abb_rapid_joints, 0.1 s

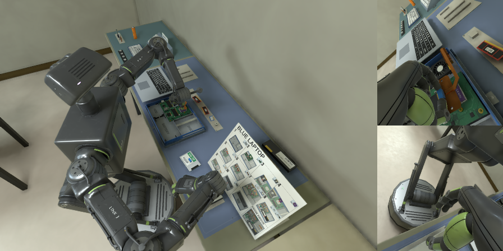R joints 98 52 -107 102 128 -90 -110, 352 -222 896, 0 0 -100, -91 41 0, 56, tips 15 11 124, 24 82 126, 6 83 125, -10 40 66, -22 39 60. L joints 107 54 -126 124 -96 105 0, 335 339 862, 1 4 -100, 38 -93 -3, 8, tips 18 -30 107, 18 -60 108, 6 -45 63, -10 -43 56, -22 -41 51. Torso joints 367. Base. Camera 372 -534 1737, 1 64 -77, 100 -4 -2
T_ROB_R: MoveAbsJ [98.3,51.6,-107.3,102.1,128.2,-90.5,-109.9], vmax, fine, tool0;
T_ROB_R: g_MoveTo 56.2;
T_ROB_R: Set_thumb [14.9,11.2,124.4];
T_ROB_R: Set_index [23.8,82.2,125.7];
T_ROB_R: Set_middle [6.4,82.7,125.1];
T_ROB_R: Set_ring [-10.2,40.1,65.7];
T_ROB_R: Set_little [-21.8,39.0,59.7];
T_ROB_L: MoveAbsJ [107.3,54.4,-126.0,123.7,-95.7,105.2,-0.4], vmax, fine, tool0;
T_ROB_L: g_MoveTo 7.9;
T_ROB_L: Set_thumb [17.6,-29.9,106.7];
T_ROB_L: Set_index [18.4,-60.5,108.4];
T_ROB_L: Set_middle [6.4,-45.2,62.5];
T_ROB_L: Set_ring [-10.4,-43.1,55.7];
T_ROB_L: Set_little [-21.9,-41.5,50.8];
Set_torso [367.2];
Set_base [0.0,0.0,0.0];

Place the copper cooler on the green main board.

T_ROB_R: g_MoveTo 56.5;
T_ROB_R: Set_thumb [14.9,10.9,124.4];
T_ROB_R: Set_index [23.6,82.9,125.8];
T_ROB_R: Set_middle [6.4,82.7,125.6];
T_ROB_R: Set_ring [-10.3,39.8,64.8];
T_ROB_R: Set_little [-21.5,38.9,59.7];
T_ROB_L: MoveAbsJ [107.0,54.2,-126.1,123.4,-95.9,105.0,0.3], vmax, fine, tool0;
T_ROB_L: g_MoveTo 0.0;
T_ROB_L: Set_thumb [17.4,-33.7,103.4];
T_ROB_L: Set_index [19.9,-51.5,103.5];
T_ROB_L: Set_middle [6.5,-44.4,63.0];
T_ROB_L: Set_ring [-10.6,-43.4,55.6];
T_ROB_L: Set_little [-21.5,-41.5,50.7];
Set_base [0.1,0.0,0.0];
